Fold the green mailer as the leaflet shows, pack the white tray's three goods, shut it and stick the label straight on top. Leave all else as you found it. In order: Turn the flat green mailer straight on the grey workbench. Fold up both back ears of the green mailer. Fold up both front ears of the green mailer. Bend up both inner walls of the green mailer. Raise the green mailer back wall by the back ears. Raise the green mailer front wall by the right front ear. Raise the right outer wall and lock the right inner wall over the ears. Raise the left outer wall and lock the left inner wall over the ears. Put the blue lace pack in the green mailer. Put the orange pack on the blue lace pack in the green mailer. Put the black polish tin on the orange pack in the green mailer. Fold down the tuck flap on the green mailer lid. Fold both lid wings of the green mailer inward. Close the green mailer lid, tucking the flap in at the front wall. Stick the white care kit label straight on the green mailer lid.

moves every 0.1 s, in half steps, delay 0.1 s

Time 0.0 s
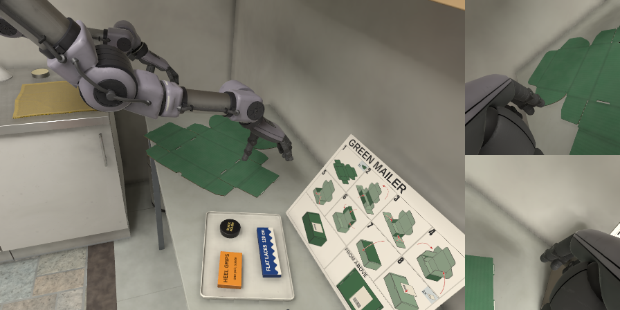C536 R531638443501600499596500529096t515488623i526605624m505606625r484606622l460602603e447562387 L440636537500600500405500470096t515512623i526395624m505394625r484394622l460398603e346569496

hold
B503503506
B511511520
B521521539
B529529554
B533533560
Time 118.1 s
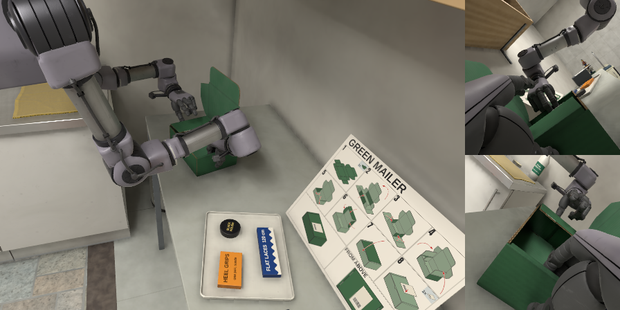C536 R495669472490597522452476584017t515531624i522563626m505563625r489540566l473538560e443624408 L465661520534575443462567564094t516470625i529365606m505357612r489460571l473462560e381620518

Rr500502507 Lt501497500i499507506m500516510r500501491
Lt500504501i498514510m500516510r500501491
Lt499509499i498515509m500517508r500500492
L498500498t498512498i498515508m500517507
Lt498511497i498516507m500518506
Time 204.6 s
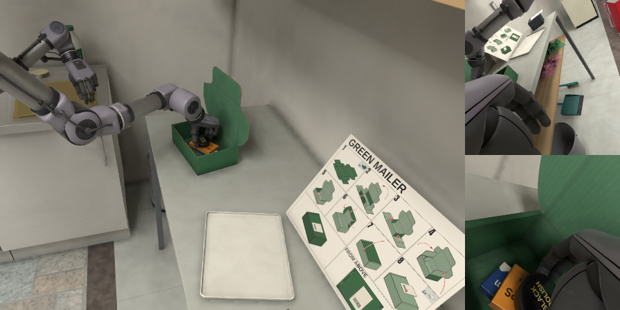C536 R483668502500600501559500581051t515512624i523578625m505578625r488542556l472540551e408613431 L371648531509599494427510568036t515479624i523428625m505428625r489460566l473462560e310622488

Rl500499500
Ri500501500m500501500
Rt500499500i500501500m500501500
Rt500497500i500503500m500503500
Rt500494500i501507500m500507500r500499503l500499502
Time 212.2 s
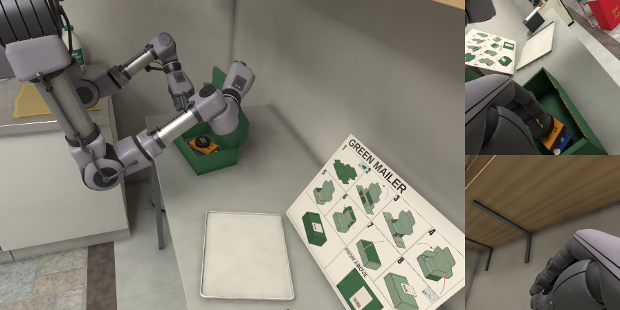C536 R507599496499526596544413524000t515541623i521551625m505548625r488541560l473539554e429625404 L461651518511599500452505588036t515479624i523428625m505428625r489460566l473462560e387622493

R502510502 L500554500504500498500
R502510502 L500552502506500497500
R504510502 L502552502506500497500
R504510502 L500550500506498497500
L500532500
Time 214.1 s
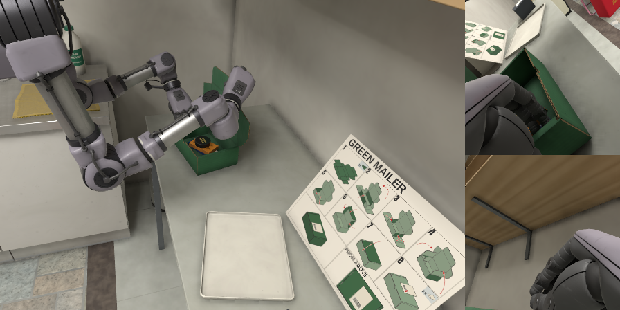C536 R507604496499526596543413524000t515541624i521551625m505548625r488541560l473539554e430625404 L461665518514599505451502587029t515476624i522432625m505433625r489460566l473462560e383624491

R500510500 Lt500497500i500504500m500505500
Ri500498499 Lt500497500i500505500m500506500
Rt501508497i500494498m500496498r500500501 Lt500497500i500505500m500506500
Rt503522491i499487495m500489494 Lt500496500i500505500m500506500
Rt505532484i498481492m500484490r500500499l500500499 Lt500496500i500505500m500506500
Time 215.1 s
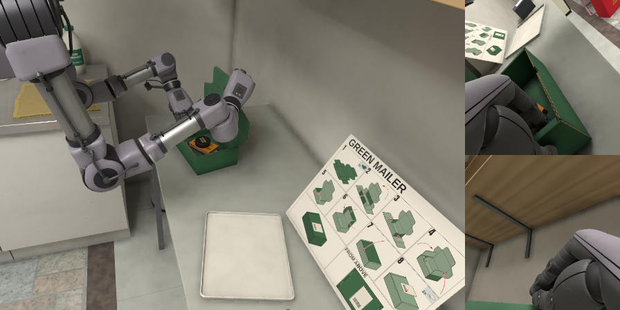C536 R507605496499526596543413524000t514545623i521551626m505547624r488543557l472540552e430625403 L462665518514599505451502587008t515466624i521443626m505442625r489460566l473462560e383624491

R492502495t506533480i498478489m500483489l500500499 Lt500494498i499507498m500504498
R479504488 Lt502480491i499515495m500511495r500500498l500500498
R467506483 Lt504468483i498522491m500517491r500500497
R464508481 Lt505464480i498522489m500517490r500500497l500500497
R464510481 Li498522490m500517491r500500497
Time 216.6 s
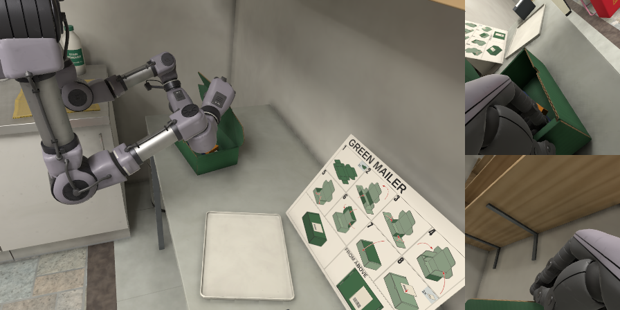C536 R493609488499526597543413524000t515549621i521553626m505548625r488543556l472540551e416627393 L462665518514599505451502587003t514463623i521445626m505445625r488458556l472461552e383624491

hold
Rt505530481i498475488m500482488
hold
R500514500
R500528500
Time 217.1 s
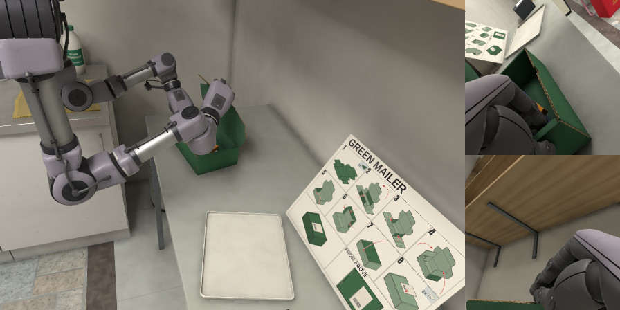C536 R492610488499526597543413524000t515548622i521553626m505548625r488543556l472540551e416627393 L462665518514599505451502587003t514463623i521445626m505445625r488457556l472461551e383624491

R500540500
R500544500
R502544500
R504544502t506531481
R504542502
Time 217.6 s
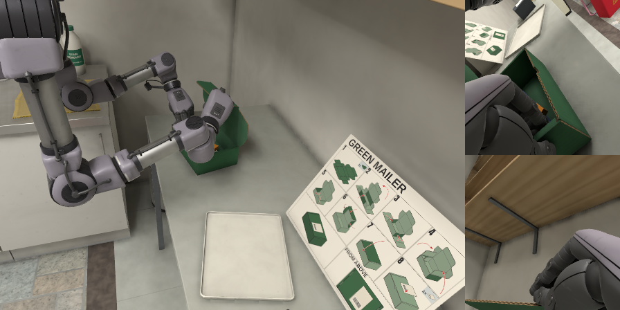C536 R493619488499526596543413524000t515548622i521552626m505547624r488543556l472540551e417627392 L462665518514599505451502587003t514463623i521445626m505445625r488457556l472461551e383624491

R506542503m500483489
R508540505 Lt507464480l500499500
R513538507
R515536509t505527485i498478490m500485491
R517534510t502508497i499491496m500497498r500500501l500500501
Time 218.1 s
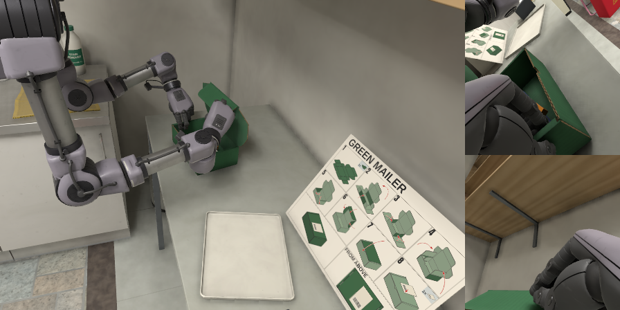C536 R495628490499526597543413524000t515547622i521552626m505546624r488543556l472540551e421627393 L462665518514599505451502587003t515463623i521445626m505445625r488457556l472460551e383624491

R513526507t502507498i499492497m500498498r500499502l500499502
R508514505t501505498i499493497m500500498r500501499l500501500
Rt501507497m500498498r500501498l500501498
Rt500502498i499494497m500499499
Rt500498500i500496499m500501501r500500499
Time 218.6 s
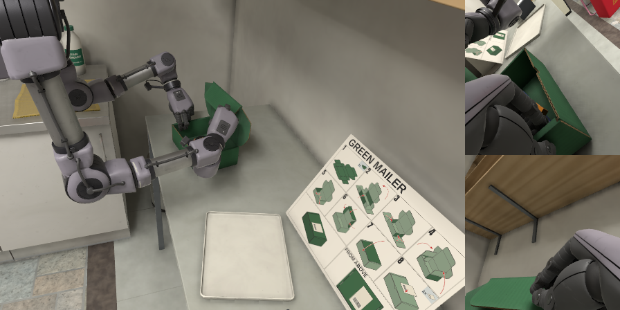C536 R497632491499526596543413524000t515547622i521554626m505549624r488543556l472541551e424626395 L462665518514599505451502587003t515463623i521445626m505445625r488457556l472460551e383624491

R496496498t499496500i500498499m500503501 Lt503481493i499512496m500509496
R489488493500500502500t499487502i501507501m500512502r500498504l500498504 Lt499500500i500501500m500501500
R483480488498500504500t499478502i502516501m500516502r500497507l501497508 Lt500501500i500499500m500499500
R481478486498500504500t500479501i502520501m500517501r501496508l500498506
R485478485495500508500i501513499m500516499r500499507l500499505 L500478502500498502500t500500499i500499499m500499499
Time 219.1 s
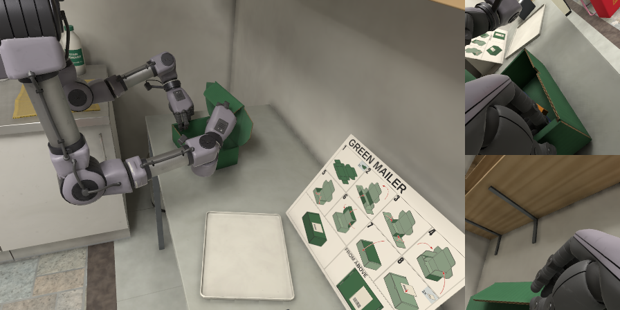C536 R494630489498527596545414525019t514530624i522565627m505562626r489540560l473538556e419627392 L461665518514599505451502587007t514466624i521443626m505443625r488457556l472460551e383624491

R490478481493500513500i501505499m500512499l500500503 L499438506496494504500
R492480477490500517500m500508498 L501420514491486507500t500504500i500496500m500496500
R496482478490500517500i500500499 L500438522489478511500t501508500i501490499m500492500r500502505l500502504
R500484476490500517500i500499499m500500499 L500464526485474515500t501510501i501489500m500489501r500501505l501503505
R502486474490500517500t500501501m500497500 L499474528478474516500t500510501i501489500m500489501r500501505l501502506
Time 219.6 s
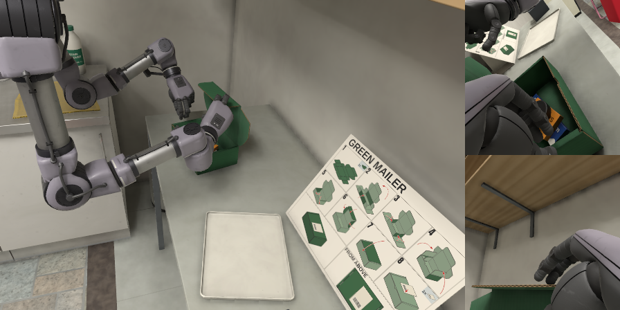C536 R492625484494534594555423531040t515520624i523573626m505578624r489540566l473538559e414626388 L461651521507600500441504581020t515471624i522436625m505437625r488459559l473461553e385623497

R506492474490500517500m500495501 L499480530478474516500t500506500m500493500r500501505l500501504
R512496477490498519500m500495500 L497484530478472516500i500497500m500497500r500501505l500500503
R518498474490498519500m500495500 L498484526476472516500
R523500472488496517500m500496500 L497486528476472516500
R527502472488496517500m500496500 L499484528478472516500
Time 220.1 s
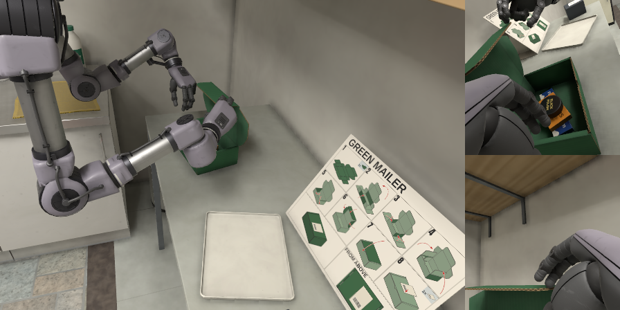C536 R495623477487541590566436538036t515521625i523572625m505573625r489540566l473538559e417625381 L460646528494598480423508563036t515479624i523428625m505428625r489460566l473463559e383622511

R529502470488496517500m500499500 L499484528478472516500
R529504470490496517500m500501500 L499486528477474514500
R529506470490496517500 L499488528477474514500
R531506473490496517500 L503486530477472514500
R532506475488496517500 L505486529477472512500
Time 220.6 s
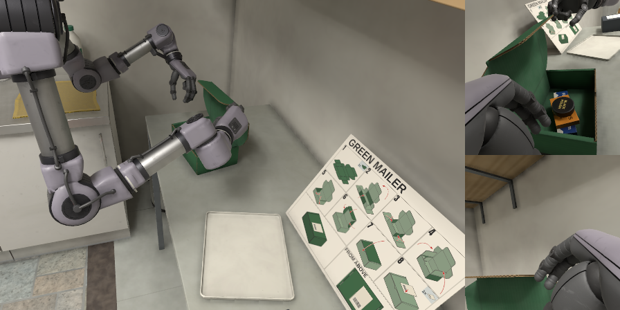C536 R503625468475546585574453547036t515521625i523572625m505572625r489540566l473538559e428622373 L460641535489589456408506537036t515479624i523428625m505428625r489460566l473463559e379620524

R532508477488496517500 L507488529475474512500
R530508481490496517500 L510490527475474510500
R532508485492496519500 L514488527475472508500
R531508491492496519500 L516488528475472506500
R533510495492494517500 L518490528474472504500
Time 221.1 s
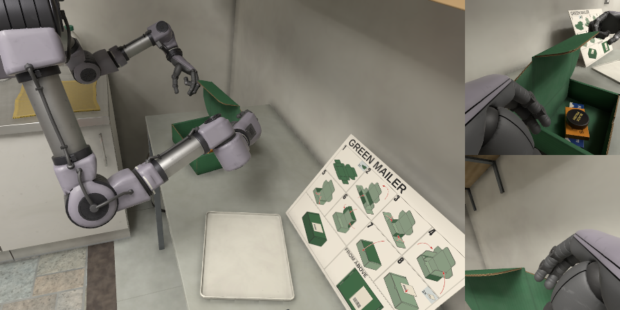C536 R510626463465548580578468553036t515521625i523572625m505572625r489540566l473538559e439619371 L463638541493577437401504515036t515479624i523428625m505428625r489460566l473463559e376617533

R532512499492494517500 L522492526472472501500
R532512503492494517500 L526494524472474499500
R532514507494494520500 L528494523474472498500
R535514509494494520500 L530494525474472498500
R533514509494494520500 L528494523474474500500
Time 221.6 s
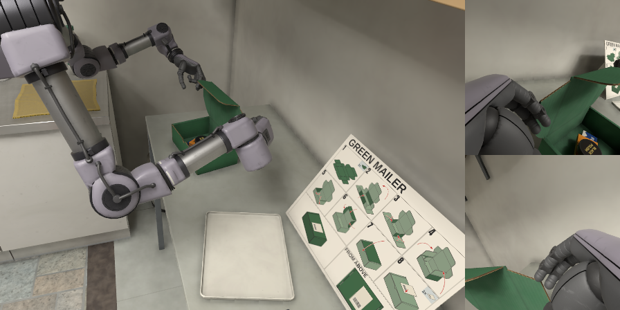C536 R519630464451545575579487560036t515521625i523572625m505572625r489540566l473538559e449617378 L471635548513558419401503487036t515479624i523428625m505428625r489460566l473463559e374615537

R533514511494494518500 L528494521472472497500
R533516513494494518500 L528494521472472497500
R525512510495496516500 L521496516478478498500
L513496509
R502502500
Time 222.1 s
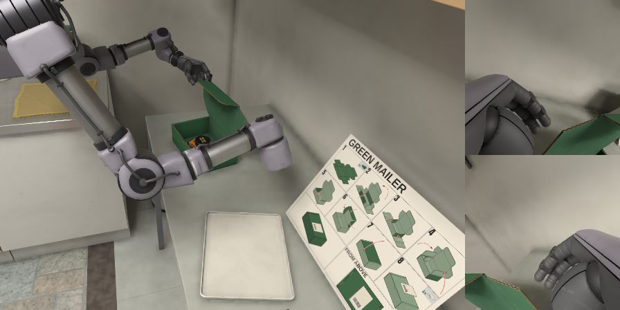C536 R525633466442540571577500563036t515521625i523572625m505572625r489540566l473538559e458614387 L477633552529541413405500468036t515479624i523428625m505428625r489460566l473463559e374614538

L498502500
hold
R495502510502502500500 L505504490498498500500
R484510523508506505500 L512510475492494497500
R475516534511510509500 L516516461488492495500
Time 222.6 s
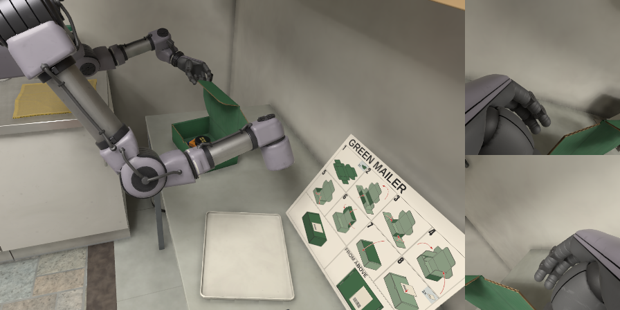C536 R524634468443538573579500562036t515521625i523572625m505572625r489540566l473538559e456615388 L479634550532538413406500466036t515479624i523428625m505428625r489460566l473463559e374615536

R470518537511510509500 L516518457486490495500
R477514530509508507500 L515514467488492497500
R489506515 L510506483
hold
hold
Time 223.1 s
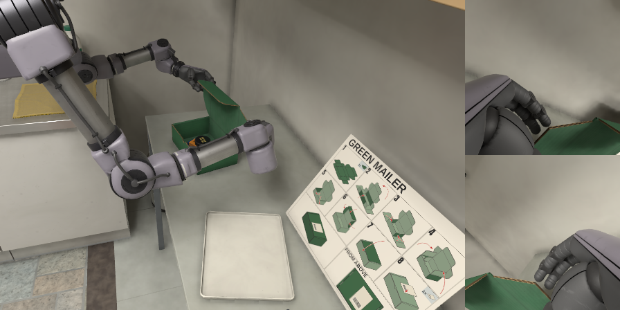C536 R519636474445531578582500557036t515521625i523572625m505572625r489540566l473538559e451618391 L482636543537531412408499461036t515479624i523428625m505428625r489460566l473463559e374618530

hold
Rt500505500i500497500m500497500 Lt500498501i500503500m500504500
Rt500506500i500495500m500495500 Lt500496501i500505500m500505500
Rt500506500 Lt500496500m500505500
Rt500506500i500495500m500495500 Lt500495500i500505500m500505500
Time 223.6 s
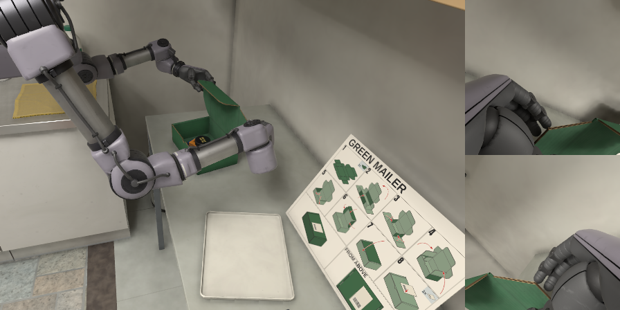C536 R519636474445531578582500557026t515527625i522568625m505568625r489540566l473538559e451618391 L482636543537531412408500461028t515476625i522432625m505433625r489460566l473463559e374618530

Rt500505500i500495500m500495500 Lt500495500i500505500m500505500
Rt500505500i500495500m500495500 Lt500496500i500505500m500505500
Rt500505500i500495500m500495500 Lt500495500i500505500m500505500
Rt500505500i500495500m500495500 Lt500495500i500505500m500505500
R500500502t500506500i500495500m500495500 Lt500495500i500505500m500506500
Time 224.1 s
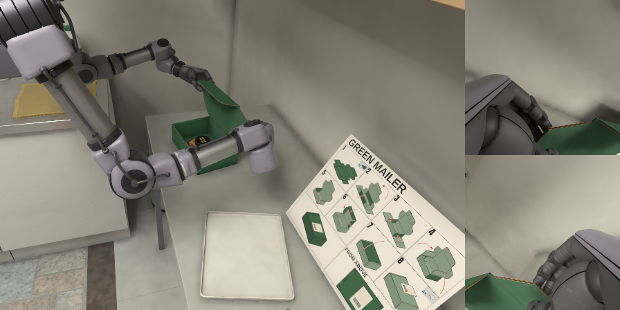C536 R519636474445531578582500557010t515535625i522561625m505560625r489540566l473538559e451618391 L482636543537531412408500461013t515468625i522440625m505440626r489460566l473463559e374618530

Rt500506500i500495500m500495500 Lt500495500i499505500m500506500
Rt500506500i500495500m500495500 Lt500495500i499505500m500506500
Rt500505500i499495500m500495500 Lt500495500i499506500m500505500
Rt500502499i500496500m500499500 Lt500495500
Rt501509497i500497499m500497498r500500499l500500499 Lt500497499i500502499m500503499
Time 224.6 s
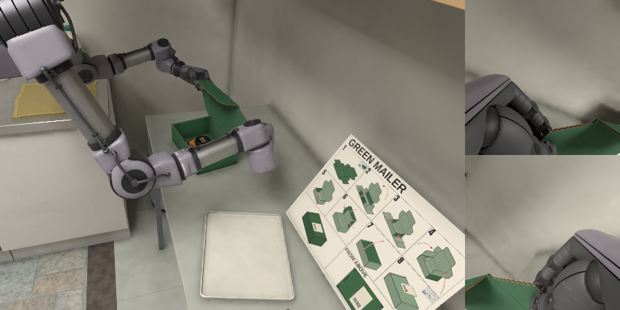C536 R519636474445531578582500557000t515539626i521555626m505555626r489540566l473538559e451618391 L482636543537531412408500461001t515463625i521447626m505447626r489460566l473463559e374618530

Rt502516494i500495497m500494496r500500497l500500497 Lt501490496i500504498m500505497r500500498l500500499
Rt503520492i499492496m500492496 Lt502484493i499507496m500508495r500500497l500500497
Rm500492496r500500497l500500498 Lt502483493i499508497m500509495r500500497
Rt502518493i499491497r500500497l500500498 Lt502483494r500500497l500500498
Rl500500498 Lr500500497l500500498
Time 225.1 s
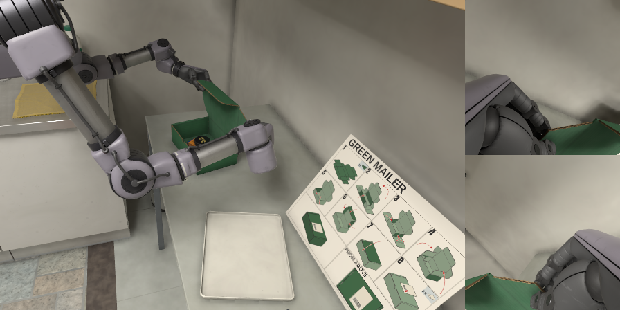C536 R519636475445531578582500557000t515542624i521555625m505555625r489540562l473538556e451618391 L482636543537531412408500461000t515461624i521448625m505448625r489460562l473462556e374618530

Rm500491496r500500497l500500498 Lr500500497l500500498
Lr500499497l500500498
R498500498500508500500i499491496r500501497l500501498 L498502500500492500500
R494502495500522500500 L494502497500478500500r500499497l500499498
R491502493500532500500 L489502493500466500500
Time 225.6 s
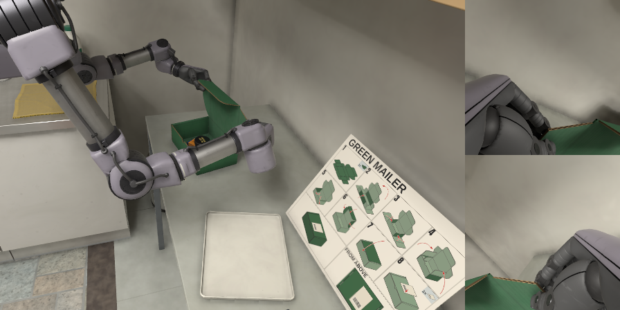C536 R519636475451531581586500552000t514542624i521555625m505554625r488541558l473539553e447620390 L482636543543531415411500455000t515461624i521448625m505448626r488459558l473462553e371620527

R489502493500536500500r500501499l500501498 L487502493500464500500
R488502495500538500500 L489502493500464500500r500499499l500499499
R488502495500538502500 L489502491500462500500
R484502495500536502500t503517493m500491495r500501499l500501499 L487502489500464500500
R482502494500536500500 L487502487500464500500m500510495r500499500l500499499
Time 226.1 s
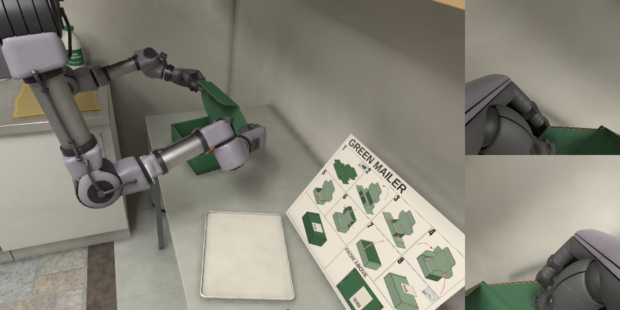C536 R517636474480531593598500521000t514542624i521554625m505555626r488542556l472540551e428625391 L480636542568531434430500428000t515460624i521448625m505447626r488458556l472461552e361626510

R478502496500534500500 L485502485498466500500
R474502496502532500500 L482502478498468500500t502485494m500511494
R472502499502526500500t503516494m500488494 L484502476500474500500
R470500501500520500500 L486502473500480500500
R469500507500512500500 L491502471500488500500t503486495m500513493
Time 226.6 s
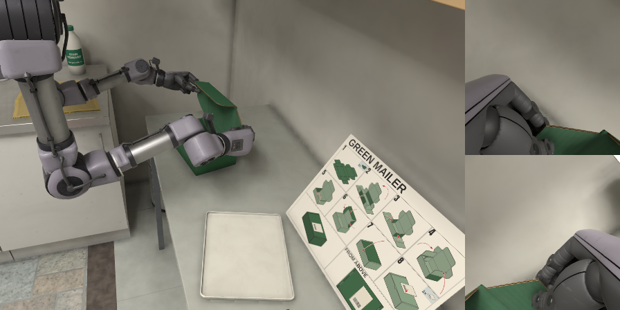C536 R512636472504531595600499496000t514543624i521555625m505556626r488543556l472540550e409627400 L476636538583531453451501413000t514459623i521447625m505446626r488457556l472460551e359627489

R471502511 L493502469498494500500
R473502514502502502500 L497502470
R474502516 L501502468i499509496m500510495
R481502514m500492496 L502502474
R489502511500498500500
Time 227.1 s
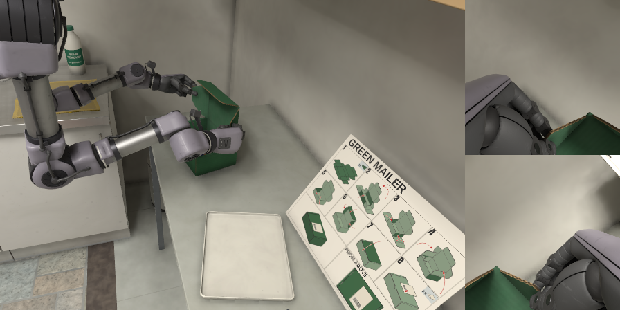C536 R506636474508531595600500492000t515541625i521555625m505554625r488543556l472540550e400626405 L474636532584531456454500411000t516462625i521447625m505449625r488457556l472460551e359626479

Lt502482493i499508497m500508496
hold
hold
hold
L503500488498506504500t500491497i500504498m500504498
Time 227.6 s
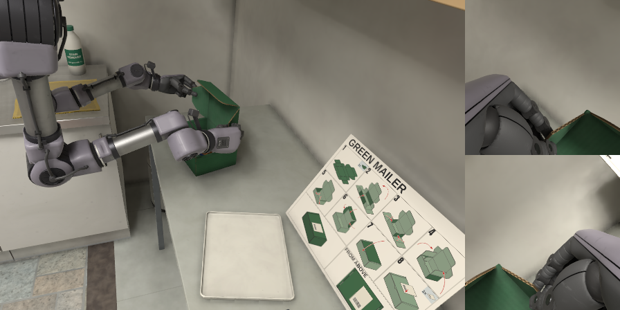C536 R506636474509531595600499491000t515541625i521556625m505555625r488543556l472540550e399626406 L474636532584531457454501411000t516462625i521447625m505448625r488457556l472460551e359625478

L500498482497510508500t500501500i500501500m500501500
L500498476499514508500i500499500m500499500
L500500474500514504500
L502500474502516502500t500497499i500500499m500500499
L503500472502518504500t500497499i500502499m500501499
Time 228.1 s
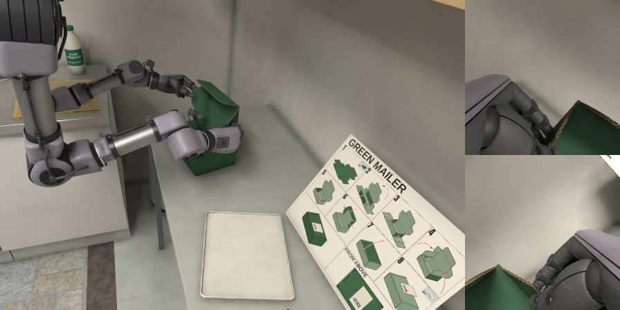C536 R506636474508531595600499491000t515541625i521556625m505555625r488543556l472540550e399625406 L473636527579535450447499415012t516469626i522440627m505445626r488457556l472460551e359625478

L504500474504520504500t500499498i500501498m500497499
L506500476502522502500t499501498i500499498m500491500r500502504l500501504
L510502481502528500500t499506499i501493498m500488501r500501505
L509502485500534500500t499510500i501487499m500488501r500501505l500501504
L511500489500534500500t500511500i501485498m500488500r500501505l500501504
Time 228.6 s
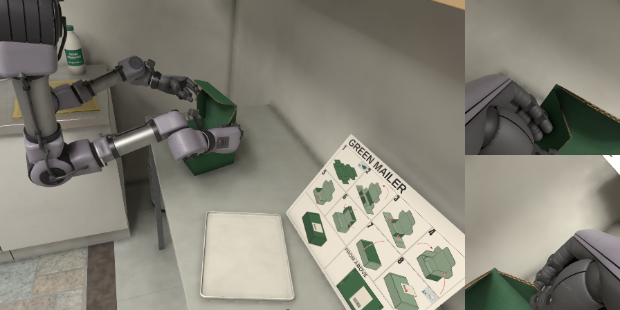C536 R506636474508531595600500492000t515541625i521555625m505554625r488543556l472540550e399626406 L473636521566538435430499428026t515474624i522433624m505433626r488458561l473461555e359626485

L511500491500530500500t500508500i501486499m500491500r500501504l500501504
L507500493500518500500t500504500i501489500r500501504l500501503
L502500498
Rt501518493m500493497 Li500497501
Li500499501
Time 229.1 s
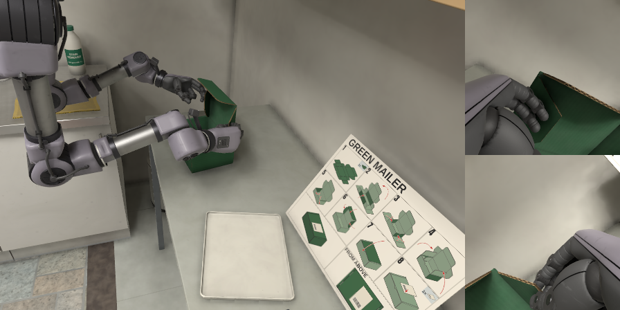C536 R505636475507531595600500493000t515541625i521555625m505554625r488543556l472540550e400626406 L474636520557538427421499438045t515482624i524419624m505425626r489460566l473462559e361627493

Li500501502
Li500502501
R500502500 L498500504500502500500i500503501
R504502498500498500500 L485500531500506500500i500503501
R508500499500496500500 L472500560502510500500i500503501
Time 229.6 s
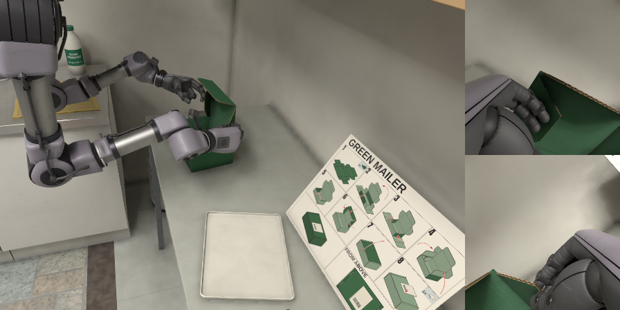C536 R506636474507531595600500493000t515541625i521555625m505554625r488543556l472540550e400626405 L473636522555537426420499440043t515482624i523423625m505425626r489460566l473462559e359627497

R510500499 L475500580506516503500
R512500495500496500500 L491498579510522503500i500501500
R515498493 L520496564513526507500
R515498493500496500500 L546494544515530507500
R515498491 L568496526513534507500
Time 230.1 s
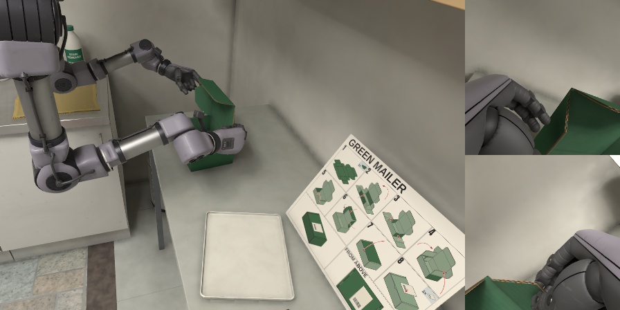C536 R509636473503531595600500496000t514541625i521554625m505554625r488543556l472540550e405627401 L474636539538546420410500457042t515482624i523425626m505425626r489460566l473462559e364622523

R513498493500498500500 L571498518508534505500
R509498495500498500500 L547498508504522502500
L516500501502508500500
hold
R498500500
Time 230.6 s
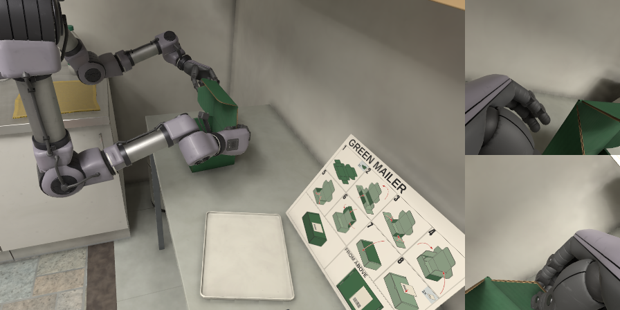C536 R510636472502531595600500498000t514542624i521555625m505554625r488543556l472540550e408627399 L483636541523550417404500473042t515482624i523425626m505425626r489460566l473462559e381617528

hold
L504500498500502500500
L517500488500512500500
L534500477500522500500
L537498469500526502500
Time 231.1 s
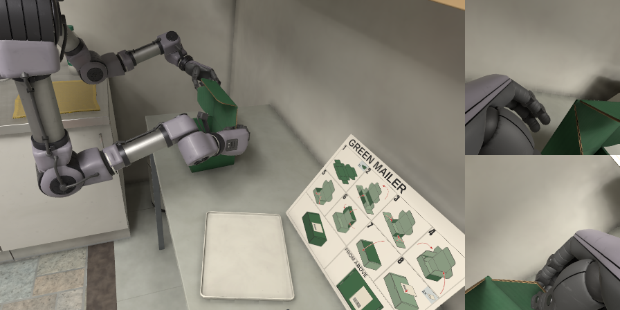C536 R510636472502531595600500498000t514542625i521555625m505554625r488543556l472540550e408627399 L486636539517550415402500481042t515482624i523425626m505425626r489460566l473462559e387615528

L527498466500524502500
L515500465500516500500
Rt503518493m500492496 L507502468500506500500t500499500
L502502480
hold
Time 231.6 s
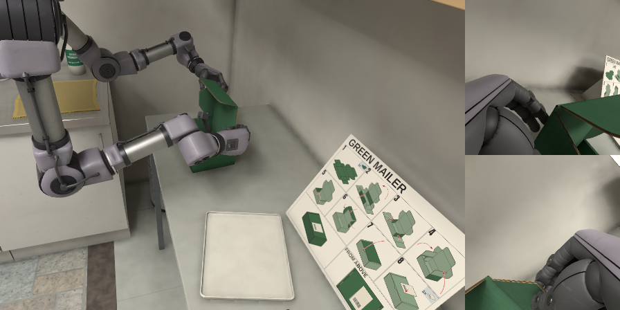C536 R510636472502531595600500498000t514542624i521555625m505554625r488543556l472540550e408627399 L490636531506550413400499493042t515482624i523425626m505425626r489460566l473462559e395613526

L500500500
Lt501499500
L500500498t501500500i500504499m500502499
L503500490500496500500i499507499m500506499
L506500482500492500500m500505500
L506502478500488500500i500504500m500504500
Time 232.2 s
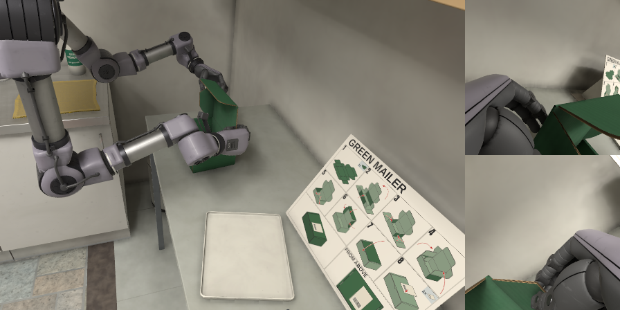C536 R510636472502531595600500498000t514542624i521555625m505554625r488543556l472540550e408627399 L490636530508550414400499491038t515482624i523430625m505428625r489460566l473462559e394614524

L508500483500486500500i500504500m500504500
L509500487500486500500i500504500m500505500
L511500489500486500500i500504500m500504500
L509500491500484500500i500504500m500504500
L507500495500482500500t500499500i500504500m500504500
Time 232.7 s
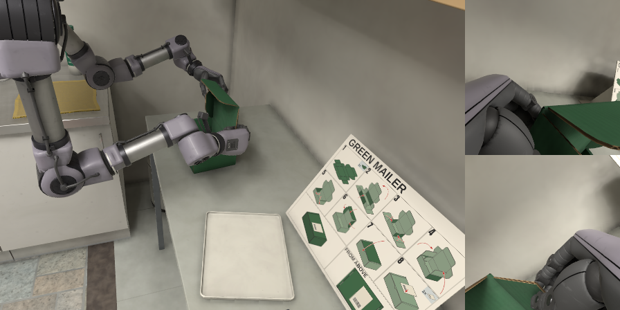C536 R510636472502531595600500498000t514542625i521555625m505554625r488543556l472540550e408627399 L493636526518550415402499479032t515483624i522436625m505435625r489460566l473462559e392618517

L506500497500482500500i500504500m500504500
L506500497500484500500i500504500m500504500
L504502496500484500500i500504500m500505500
L502500496500486500500i500505500m500505500
L500500496500492500500i500505500m500505500
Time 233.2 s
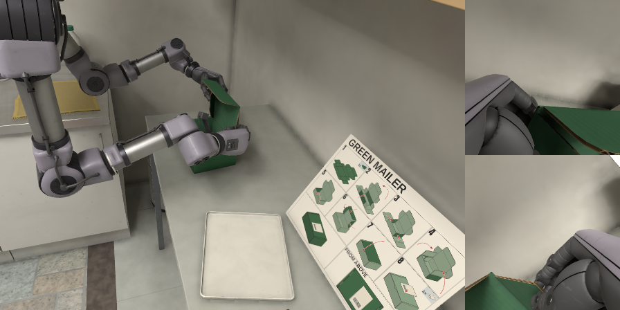C536 R510636472502531595600500498000t514542625i521555625m505554625r488543556l472540550e408627399 L494636526530550419407499465026t514483624i521441625m505442625r489460566l473462559e389620511

Lt501491499i500503499m500502499
Rt504518493 Lt503474495i499509496m500508496r500500498l500500499
Lt504461488i499515493m500514492r500500497l500500497
Lt504464486i499517492m500516491r500500497
Lt503476490i499515493m500514492r500500497l500500498
